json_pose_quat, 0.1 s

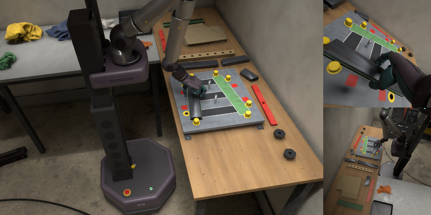R 368 -62 910, 1 1 -100, 99 -17 1, 63, tips 15 8 125, 23 85 126, 7 86 126, -10 41 63, -21 40 57. Base. Camera 104 -1042 1804, 7 71 -70, 99 -15 -6
{"arm": {"position": [0.368, -0.062, 0.910], "rotation": [0.002, -0.766, -0.643, -0.007], "gripper": 0.063, "thumb": [0.015, 0.008, 0.125], "index": [0.023, 0.085, 0.126], "middle": [0.007, 0.086, 0.126], "ring": [-0.010, 0.041, 0.063], "little": [-0.021, 0.040, 0.057]}, "base": [0.000, 0.000, 0.000]}

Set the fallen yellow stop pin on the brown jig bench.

{"arm": {"gripper": 0.060, "thumb": [0.015, 0.009, 0.125], "index": [0.023, 0.084, 0.126], "middle": [0.007, 0.085, 0.126], "ring": [-0.010, 0.041, 0.066], "little": [-0.021, 0.040, 0.059]}}
